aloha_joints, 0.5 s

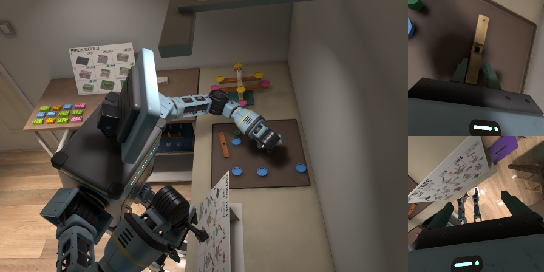R joints 143 43 -87 104 -63 106 -114, 431 -199 403, 0 0 -100, 0 -100 0, 110. L joints 76 54 -63 84 -137 105 141, 491 512 39, -15 55 -82, 90 41 11, 37. Torso joints 430. Base. Camera 727 -471 1274, -35 56 -75, 91 39 -12
[1.330, 0.941, -1.107, 1.459, -2.390, 1.834, 2.454, 0.34, 2.494, 0.742, -1.516, 1.820, -1.101, 1.847, -1.986, 1.00, 0.430, 0.000, 0.000, 0.000]

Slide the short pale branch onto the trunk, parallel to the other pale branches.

[1.313, 0.927, -1.114, 1.434, -2.401, 1.807, 2.458, 0.34, 2.494, 0.742, -1.516, 1.820, -1.100, 1.847, -1.986, 1.00, 0.430, 0.000, 0.000, 0.000]
